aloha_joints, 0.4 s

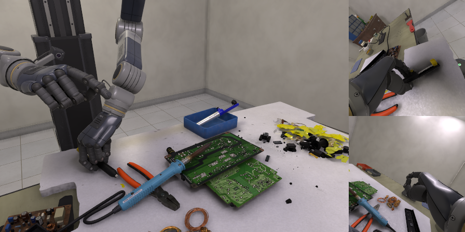R joints -72 -44 7 116 -89 -36 117, 316 -34 206, 52 42 -74, 74 21 64, 0, tips 33 78 95, 29 110 121, 5 40 64, -10 38 59, -22 37 55. L joints 1 -31 -23 98 25 -50 -68, 184 -13 15, -3 -1 -100, -29 96 0, 18, tips 15 -27 125, 24 -60 126, 6 -60 126, -10 -40 66, -22 -39 59. Torso joints 658. Camera 749 -110 372, -79 47 -40, 52 85 -3
[0.011, -0.549, -0.406, 1.706, 0.435, -0.881, -1.190, 0.19, 0.015, -0.027, 0.125, 0.024, -0.060, 0.126, 0.006, -0.060, 0.126, -0.010, -0.040, 0.066, -0.022, -0.039, 0.059, -1.249, -0.775, 0.129, 2.025, -1.560, -0.621, 2.038, 0.00, 0.033, 0.078, 0.095, 0.029, 0.110, 0.121, 0.005, 0.040, 0.064, -0.010, 0.038, 0.059, -0.022, 0.037, 0.055, 0.658]

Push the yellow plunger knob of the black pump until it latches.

[0.011, -0.556, -0.409, 1.735, 0.422, -0.901, -1.175, 0.00, 0.018, -0.051, 0.117, 0.022, -0.047, 0.122, 0.005, -0.051, 0.121, -0.010, -0.040, 0.062, -0.021, -0.039, 0.056, -1.242, -0.779, 0.111, 2.023, -1.576, -0.644, 2.068, 0.00, 0.033, 0.078, 0.095, 0.029, 0.110, 0.121, 0.005, 0.041, 0.064, -0.010, 0.037, 0.060, -0.021, 0.037, 0.055, 0.658]
